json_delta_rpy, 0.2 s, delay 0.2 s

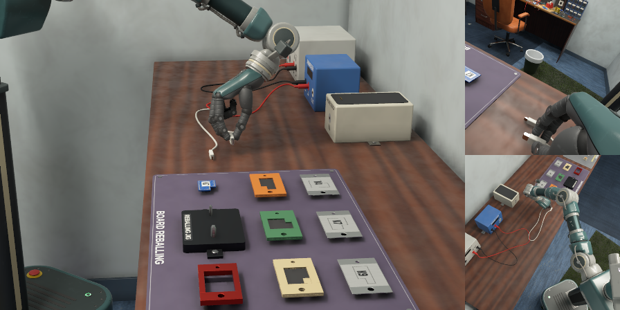R -33 -715 43, -27 -15 -95, -66 75 7, 3, tips 15 39 123, 23 58 125, 6 57 125, -10 41 58, -21 40 52. Base. Camera -1245 -1471 536, 79 49 -35, 53 -85 0

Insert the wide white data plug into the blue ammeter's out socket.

{"arm": {"position": {"x": 33.4, "y": 12.7, "z": 13.7}, "rotation": {"roll": -6.2, "pitch": -7.0, "yaw": 9.6}, "grip": 0.00, "ring": {"ring_x": 0.5, "ring_y": 1.2, "ring_z": -1.1}}}
